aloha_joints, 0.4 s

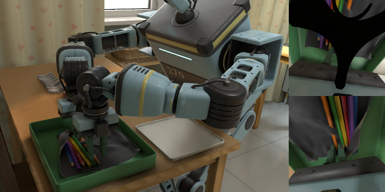R joints 119 10 -86 75 84 -91 -17, 572 -9 21, 0 1 -100, 99 -12 0, 9. L joints 121 27 -85 83 86 -93 -42, 593 143 41, -1 1 -100, -99 12 1, 24. Torso joints 278. Base. Camera 919 730 506, -58 -71 -40, -78 62 5
[2.116, 0.471, -1.484, 1.440, 1.508, -1.629, -0.729, 0.22, 2.084, 0.166, -1.501, 1.314, 1.467, -1.589, -0.304, 0.08, 0.278, 0.000, 0.000, 0.000]

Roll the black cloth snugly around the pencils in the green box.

[2.117, 0.471, -1.484, 1.441, 1.508, -1.630, -0.729, 0.22, 2.091, 0.142, -1.508, 1.287, 1.473, -1.584, -0.306, 0.07, 0.278, 0.000, 0.000, 0.000]
